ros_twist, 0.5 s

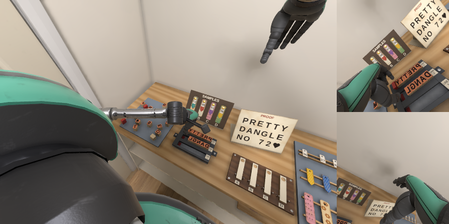R 552 51 1225, 0 0 -100, 100 0 0, 96, tips 15 -12 123, 21 106 124, 4 106 125, -13 107 122, -28 104 102. L 414 191 886, 0 0 -100, -100 -3 0, 25, tips 15 -19 124, 15 -76 125, 6 -44 74, -10 -40 65, -21 -39 59. Base. Head 37 46. Camera 83 48 1389, 52 42 -74, 60 -80 -3

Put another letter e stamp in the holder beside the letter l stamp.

right_twist: {linear: {x: 0.000, y: 0.000, z: 0.000}, angular: {x: 0.00, y: 0.00, z: 0.00}}
right_gripper: {position: 0.096}
right_thumb: {thumb_x: 0.000, thumb_y: 0.000, thumb_z: 0.000}
right_index: {index_x: 0.000, index_y: 0.000, index_z: 0.000}
right_middle: {middle_x: 0.000, middle_y: 0.000, middle_z: 0.000}
right_ring: {ring_x: 0.000, ring_y: 0.000, ring_z: 0.000}
right_little: {little_x: 0.000, little_y: 0.000, little_z: 0.000}
left_twist: {linear: {x: -0.027, y: 0.212, z: -0.006}, angular: {x: -0.01, y: 0.00, z: -0.92}}
left_gripper: {position: 0.025}
left_thumb: {thumb_x: 0.000, thumb_y: 0.000, thumb_z: 0.000}
left_index: {index_x: 0.000, index_y: 0.000, index_z: 0.000}
left_middle: {middle_x: 0.000, middle_y: 0.000, middle_z: 0.000}
left_ring: {ring_x: 0.000, ring_y: 0.000, ring_z: 0.000}
left_little: {little_x: 0.000, little_y: 0.000, little_z: 0.000}
cmd_vel: {linear: {x: 0.000, y: 0.000}, angular: {z: 0.000}}
head: {pan: 0.00, tilt: 0.00}
